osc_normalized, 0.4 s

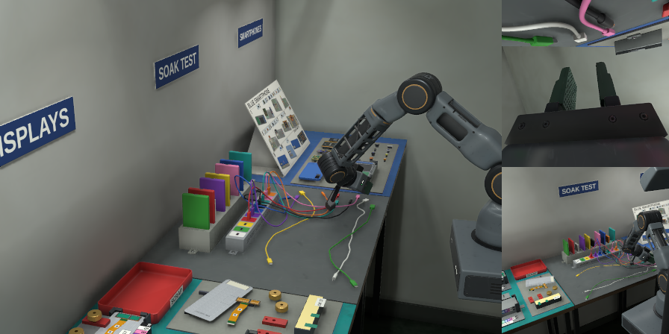R 436 -279 61, -45 -71 -54, 83 -55 3, 30. Base. Camera 374 1641 802, 20 -92 -34, -98 -21 0

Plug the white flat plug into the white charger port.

[-0.036, -0.049, -0.126, -0.027, 0.056, 0.027, 0.36, 0.000, 0.000, 0.000]
